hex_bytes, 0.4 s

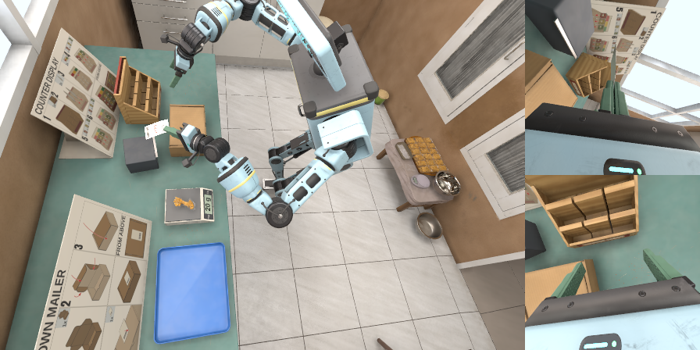R -238 824 895, -46 89 -6, -15 -1 99, 104. L -200 792 580, -87 21 44, -22 -97 1, 0. Base. Camera 987, 16 87 47, 98 -18 0

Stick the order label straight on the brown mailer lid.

86A6FB6E794489463E6B068F7657C77D878B828FD9800800800
